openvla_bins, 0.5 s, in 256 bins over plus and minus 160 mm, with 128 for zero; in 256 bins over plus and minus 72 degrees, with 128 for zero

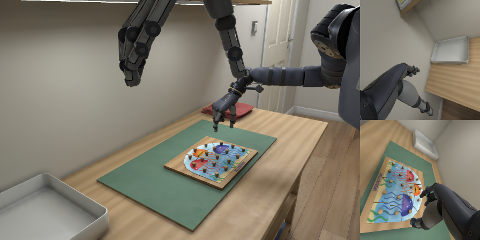R 177 29 1088, 0 93 37, -88 18 -44, 41, tips 15 8 124, 15 85 125, 7 43 74, -10 40 66, -21 39 59. L 8 -56 301, 1 93 37, 99 -5 10, 96, tips 15 12 123, 21 -106 124, 4 -106 125, -13 -107 122, -28 -104 102. Base. Camera 543, -1 -93 -37

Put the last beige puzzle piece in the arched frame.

206 99 151 128 125 127 110 128 128 128 128 128 128 128 128 128 128 128 128 128 128 128 128 128 128 128 128 128 255 128 128 128 128 128 128 128 128 128 128 128 128 128 128 128 128 128 128
